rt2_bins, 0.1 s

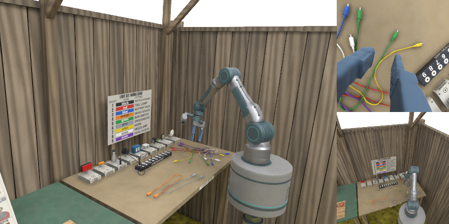R 514 -158 987, -4 39 -92, 84 51 18, 34. Base. Camera -196 1503 1619, 48 -85 -23, -87 -50 5

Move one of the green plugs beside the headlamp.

0 127 133 122 141 134 125 159 128 128 128
